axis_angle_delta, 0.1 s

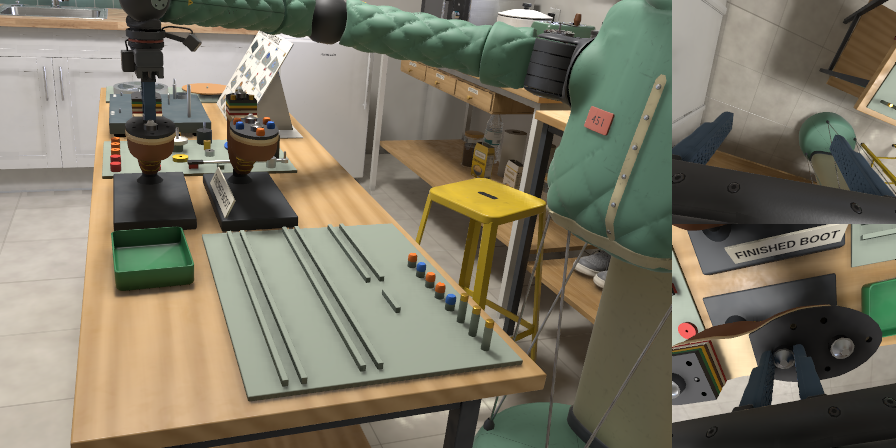R 890 -457 999, 0 0 -100, 11 99 0, 23. L 564 563 1156, 0 0 -100, 0 -100 0, 110. Base. Camera 1142 788 1306, -44 -81 -39, -89 45 7

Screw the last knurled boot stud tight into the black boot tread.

right position: -0.1 0.0 -0.1; rotation: -0.09 0.12 0.99 0.6; gripper: 1.3
left position: 0.0 0.0 0.0; rotation: 1.00 0.06 -0.02 0.1
base: 0.0 0.0 0.0
